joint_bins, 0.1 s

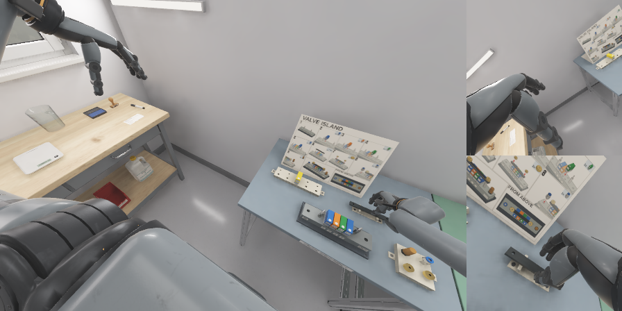R joints 55 55 -89 67 48 -23 59, 694 -345 56, 0 0 -100, 100 -3 0, 35, tips 17 21 124, 26 73 125, 6 73 125, -13 40 66. L joints -40 75 85 120 101 -98 11, 329 509 553, 0 0 -100, -100 0 0, 96, tips 17 13 122, 29 -106 123, 6 -107 125, -18 -107 121. Torso joints 816. Base. Camera 118 41 721, 58 35 -73, 51 -86 0

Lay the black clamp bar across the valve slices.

127 126 128 125 127 129 128 92 128 128 128 128 128 128 128 128 128 128 128 128 128 128 128 128 128 128 128 255 128 128 128 128 128 128 128 128 128 128 128 128 128 128 128 128
